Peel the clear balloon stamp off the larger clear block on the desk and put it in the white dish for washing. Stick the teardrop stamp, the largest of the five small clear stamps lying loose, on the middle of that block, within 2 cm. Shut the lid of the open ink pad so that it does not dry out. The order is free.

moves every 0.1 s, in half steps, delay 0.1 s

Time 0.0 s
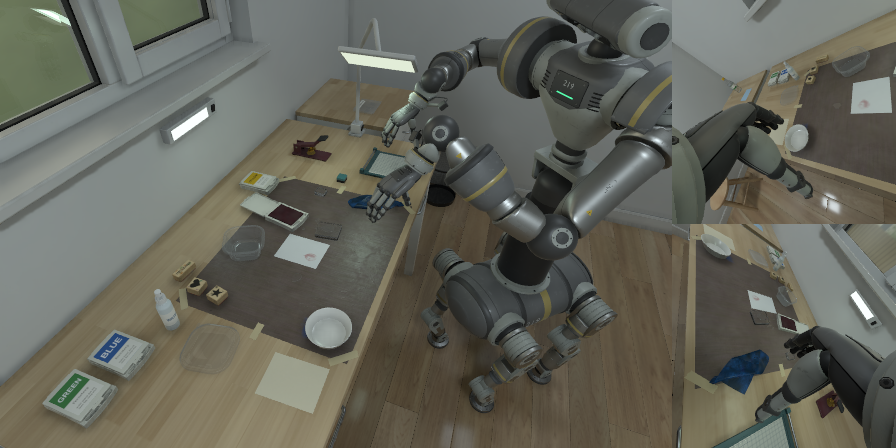C542 R557660532500600500408500461080t513490603i518589604m503590605r489590602l476588586e629615602 L535643426500600500592500539081t513510603i518411604m503411605r489410602l476412586e614638396

hold
Rm500499500
Ri498500500m500484499r500491501l500498501
Ri496500500m500463488r500464495l502480506
Ri496500500m501453468r502446473l505455497
Ri497500500m502464463r502457456l506449473
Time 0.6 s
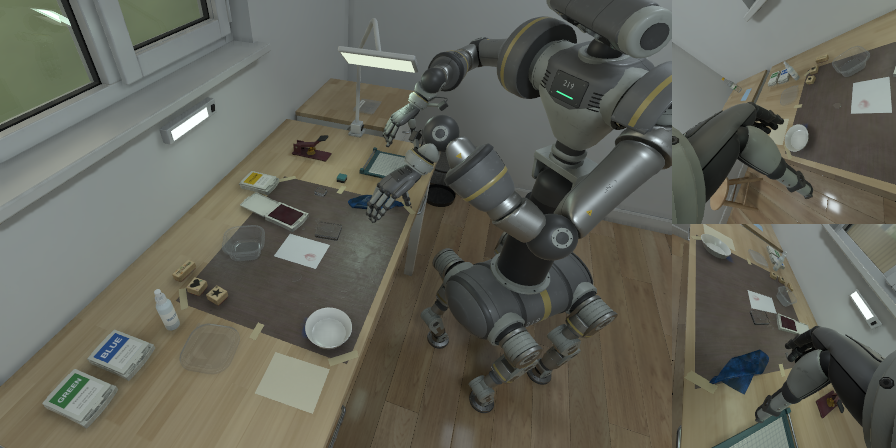C542 R557660532500600500408500461068t513490603i514589604m504552593r489553596l478566591e629615602 L535643426500600500592500539081t513510603i518411604m503411605r489410602l476412586e614638396

Rm501484473l503468461
Rl502489471
Rm500499495l501499488
Rm500500496r500500496l501500495
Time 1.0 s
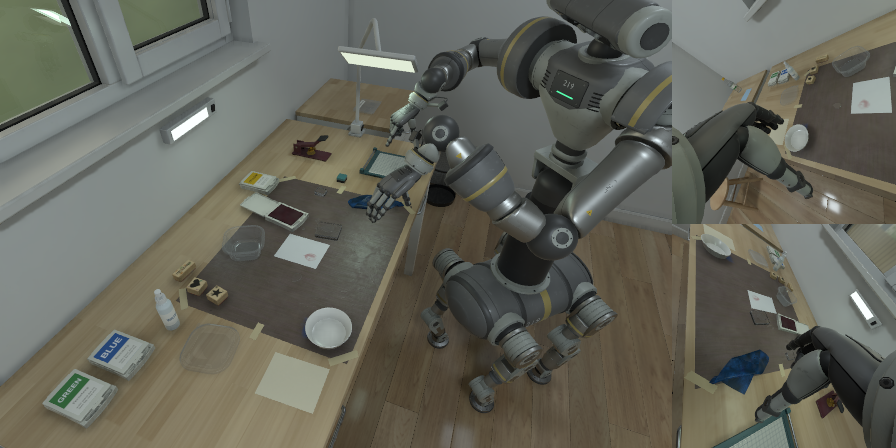C542 R557660532500600500408500461060t513489603i513589604m505536565r491533559l482532554e629615602 L535643426500600500592500539081t513510603i518411604m503411605r489410602l476412586e614638396

R501510484500496500500t500503501i500497501l500501496e488512495
R500526462500492500500t500507501i500493501e469518492
R496534444500488500500t500509499i500490498
R491534435500484500500t500510494i500490493
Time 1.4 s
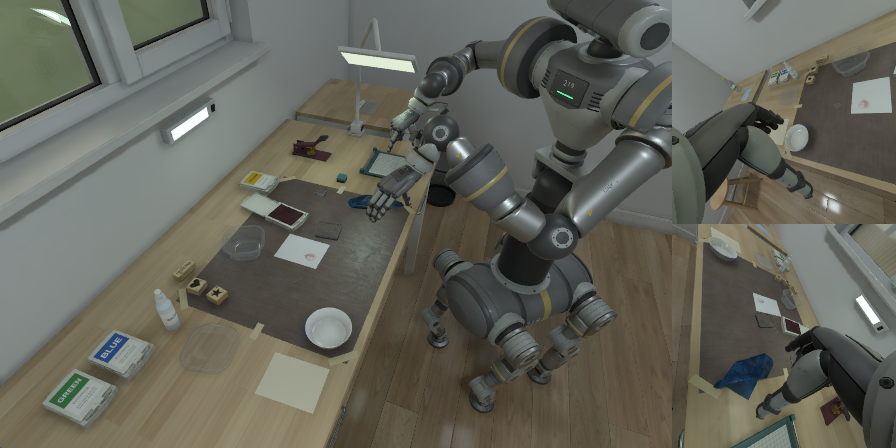C542 R556664525500600500410500456050t513496604i513581605m505537563r491533556l482533550e621616601 L535643426500600500592500539081t513510603i518411604m503411605r489410602l476412586e614638396

R490530433500484500500t500511489i500491489
R487520444500484500500t500510489i500493492
R482508460500486500500t500506500i500494499m501500499r500500499e438478480
R481502467499488498500t500499499i500501499m501500500e476534481
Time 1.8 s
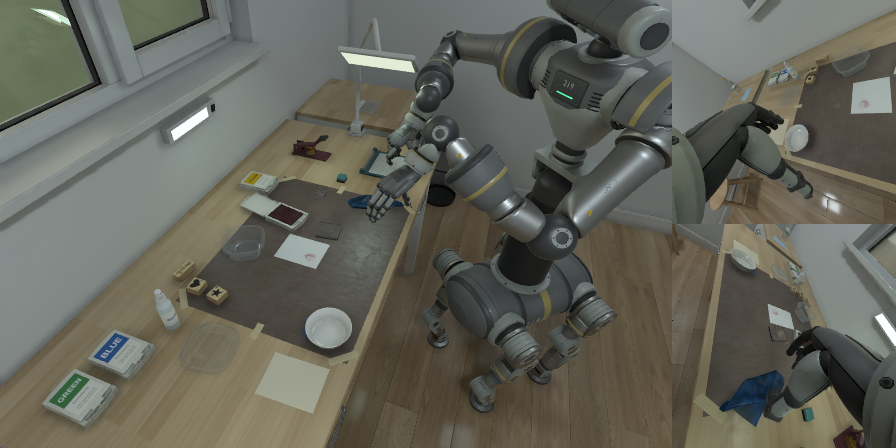C542 R553668514499600501415500447032t513509594i513570595m505537562r491533556l482533550e603608598 L535643426500600500592500539081t513510603i518411604m503411605r489410602l476412586e614638396

R502504499500500500500t500501496i500499496
R499502498t500507497i500494498m500500499l500500499
Rt500516497i501485498m500500497r500500498l500500498
Rt501520495i502481494r500500497l501500498
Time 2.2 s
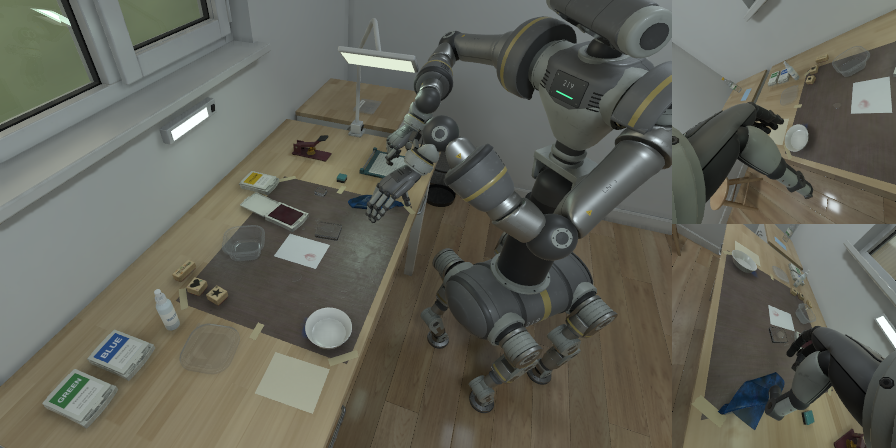C542 R553669514499600501415500447023t513515593i513564593m506537561r491533555l482533549e603608598 L535643426500600500592500539081t513510603i518411604m503411605r489410602l476412586e614638396

Rt502516494i503485492m500500497l501500498
Rt500492499i499507500m500500503r500500502l500500501
Rt499484502i497516504m500500503r500500502
Rt498483502i497517503
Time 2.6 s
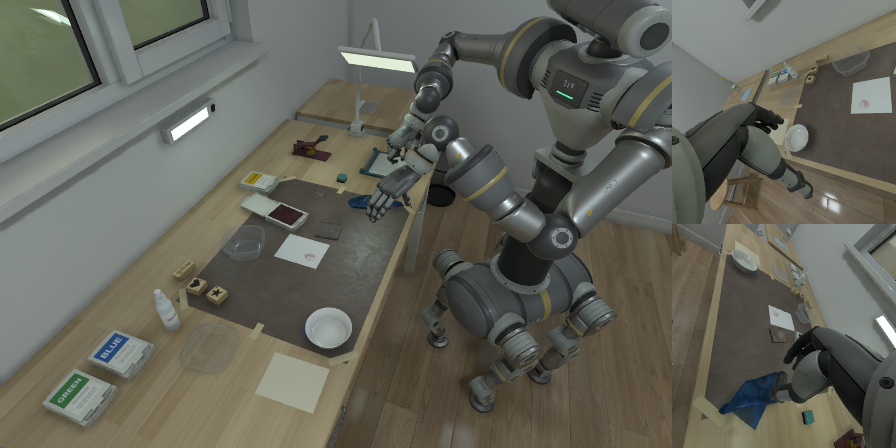C542 R553669514499600501415500447017t513519590i514560591m506536562r492533555l482533549e603608598 L535643426500600500592500539081t513510603i518411604m503411605r489410602l476412586e614638396

Rr500501501l500500501
Rt500496500i500503500
Ri500501500
Re511520499
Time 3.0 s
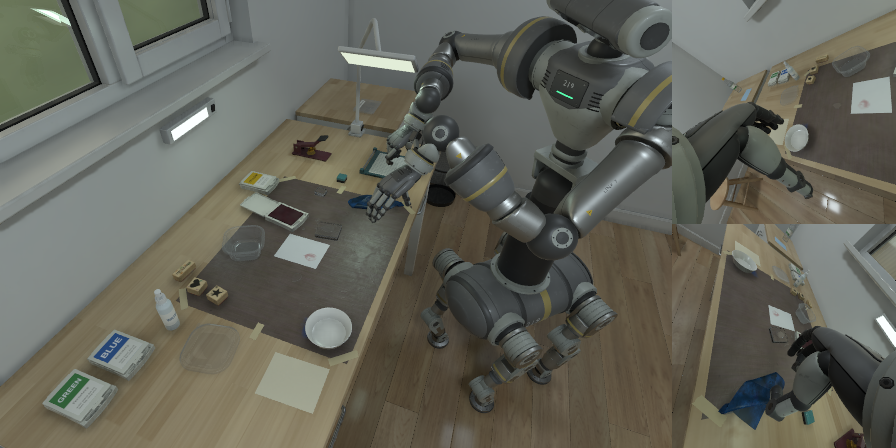C542 R553669514499600501415500447030t513510591i513569591m506537562r492534555l482533550e603608598 L535643426500600500592500539081t513510603i518411604m503411605r489410602l476412586e614638396

Re528552497
Re537570494
Re538574487
Re538574482
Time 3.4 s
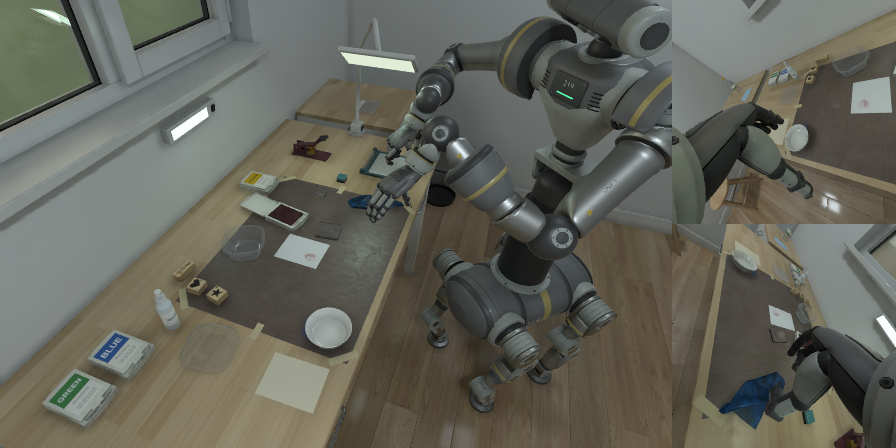C542 R553669514499600501415500447031t513510591i513569591m506537562r492534556l482533550e610622596 L535643426500600500592500539081t513510603i518411604m503411605r489410602l476412586e614638396

Re539576475
Re538574469
Re535572464
Re534570457
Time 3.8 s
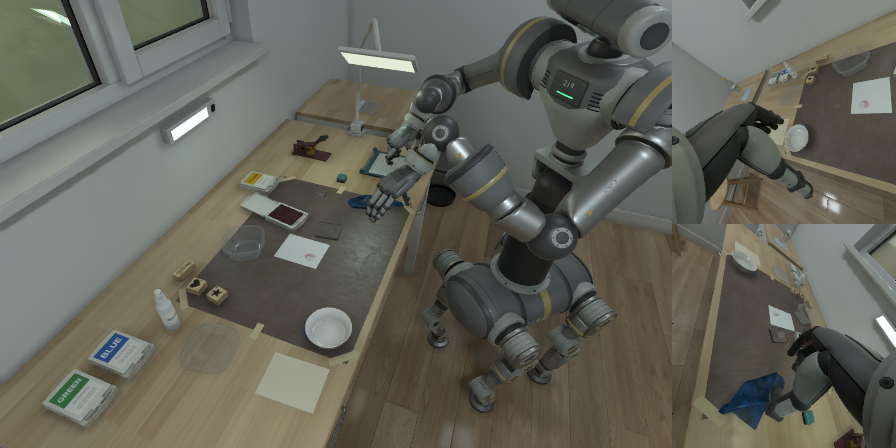C542 R554669514499600500415500447031t513510591i513569591m506537562r492534556l482533550e619638590 L535643426500600500592500539081t513510603i518411604m503411605r489410602l476412586e614638396

Re527558461
hold
hold
hold
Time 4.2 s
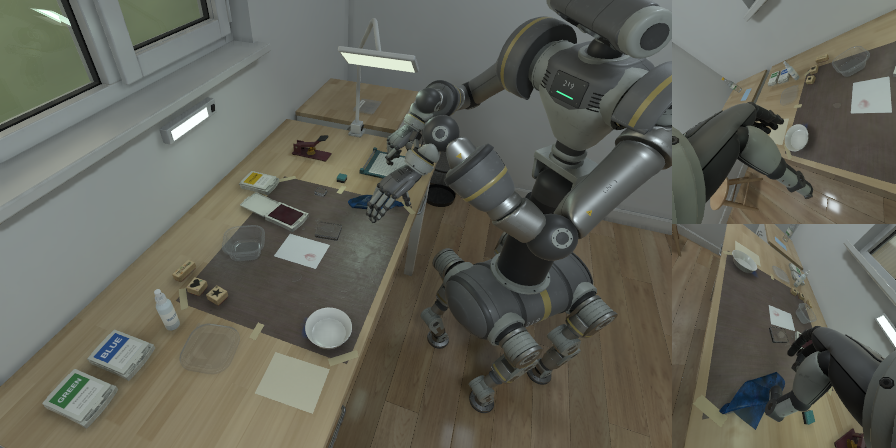C542 R553669514499600501415500447031t513510591i513569591m506537562r492534556l482533550e622645585 L535643426500600500592500539081t513510603i518411604m503411605r489410602l476412586e614638396

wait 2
R497500499
R488502502502498499500e495508491
R476506506e489514483
R464508505504498500500e482518478
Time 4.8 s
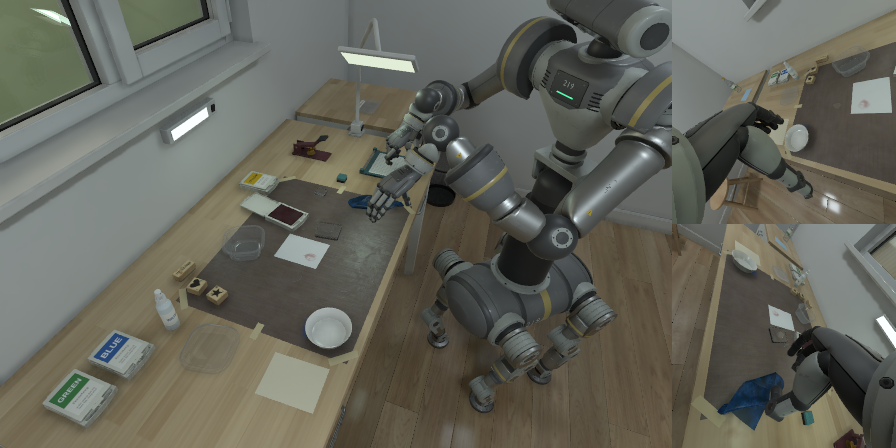C542 R552669514500600501416500446031t513510591i513569591m506537562r492534556l482533550e621647583 L535643426500600500592500539081t513510603i518411604m503411605r489410602l476412586e614638396

R451510505504496500500e474522471
R441510504504494500500e467524463
R436512502505492497500e460528453
R430510496505490497500e452526446
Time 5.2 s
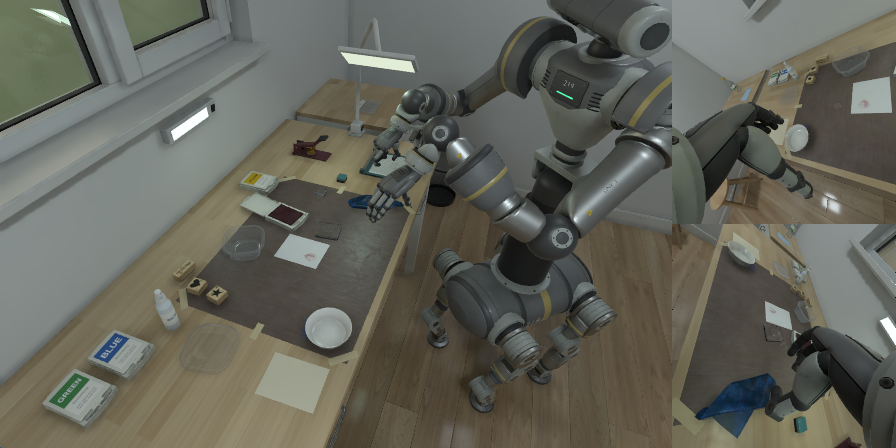C542 R540671515500600505418503443031t513510591i513569591m506537562r492534556l482533550e613652575 L535643426500600500592500539081t513510603i518411604m503411605r489410602l476412586e614638396

R426506489503486496500e445522441
R425502481500482496500e437518436
R424496472500478496500e432510429
R428490461500474496500e430502426
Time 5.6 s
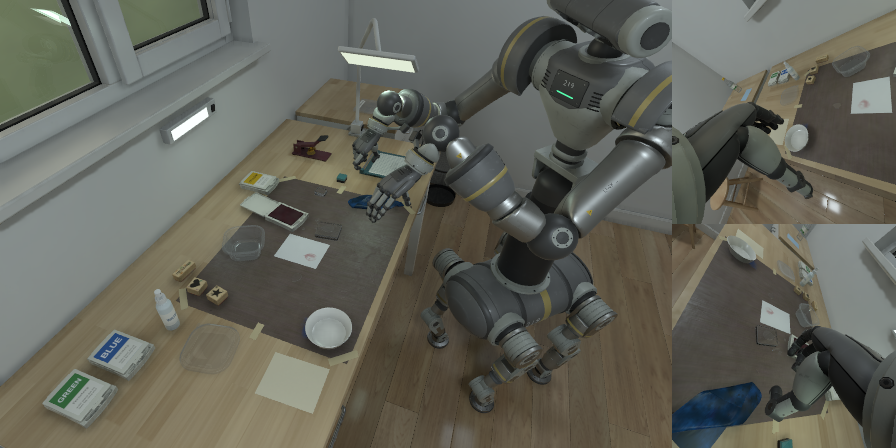C542 R524672513503600506425507434031t513510591i513569591m506537562r492534556l482533550e599656561 L535643426500600500592500539081t513510603i518411604m503411605r489410602l476412586e614638396

R433482454497470499500e430494426
R439478448496468500500e431486428
R444472444496468500500e434478429
R452466442496468500500e438470433
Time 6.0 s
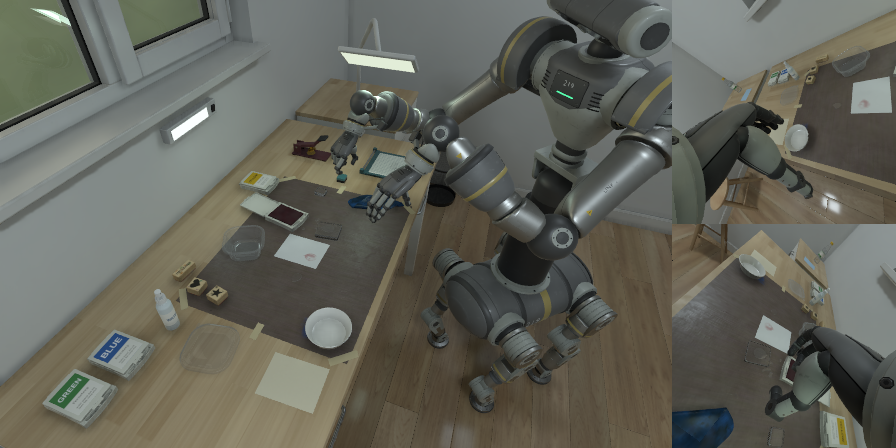C542 R509668503504600505443506418031t513510591i513569591m506537562r492534556l482533550e584653546 L535643426500600500592500539081t513510603i518411604m503411605r489410602l476412586e614638396

R461462442494468501500e445468438
R468462447495470503500e452466446
R474466455497474504500e461468455
R481468463497478504500e470472464
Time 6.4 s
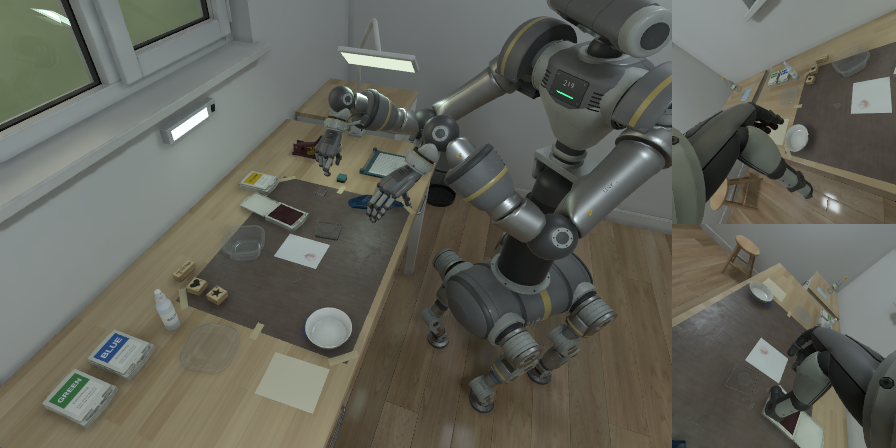C542 R501660491502600502464502407031t513510591i513569591m506537562r492534556l482533550e572645534 L535643426500600500592500539081t513510603i518411604m503411605r489410602l476412586e614638396

R487476471496484502500
R493484481496490502500
hold
hold
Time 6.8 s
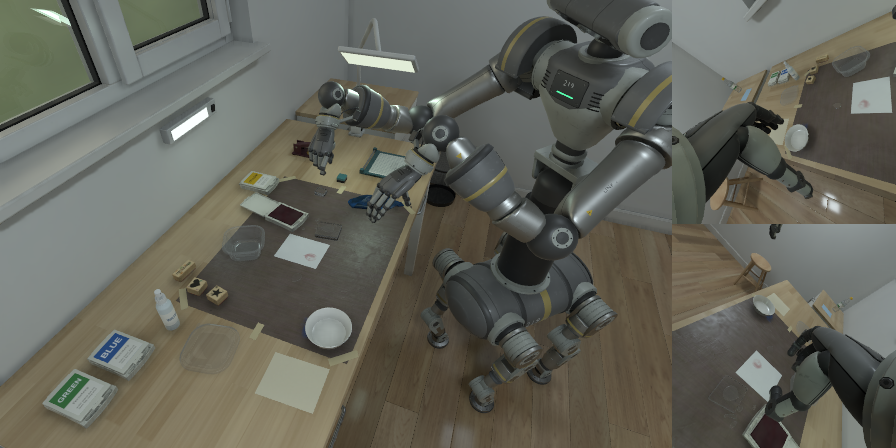C542 R498656485500600500474500403031t513510591i513569591m506537562r492534556l482533550e569642530 L535643426500600500592500539081t513510603i518411604m503411605r489410602l476412586e614638396

R500500500
R500506500 L500506500
R500518500e496516505 L500518500e497526508
R498534501501500497500e491534509 L499532498501500497500e490550512
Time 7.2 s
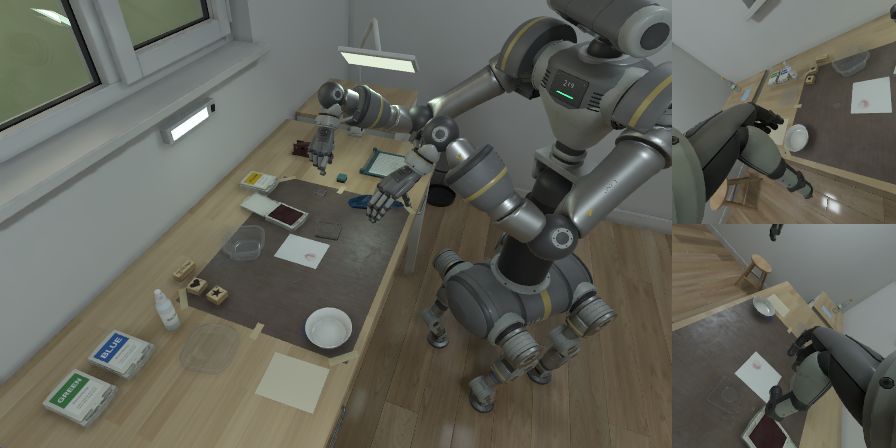C542 R498657485500600500474500403031t513510591i513569591m506537562r492534556l482533550e569643531 L535645426500600500592500539081t513510603i518411604m503411605r489410602l476412586e614640397

R497546499e487548514 L496546500e485564510
R497552499e488554515 L495552498e488570508
R500556500502500499500e490556516 L500556500500500500500e490572507
R500552500e489556514 L501552502e489568506
